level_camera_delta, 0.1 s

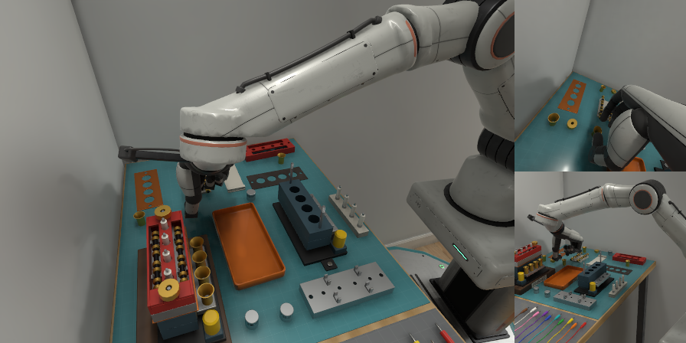R -140 427 473, -18 98 3, -14 -6 99, 16, tips 24 40 155, 24 93 156, 9 61 105, -14 57 94, -30 55 85. Base. Camera 462, 1 59 81, 100 -1 0

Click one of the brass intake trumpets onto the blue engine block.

R503511502500500500501t500500500i500500500m500500500r500500499l500500499 B500500500
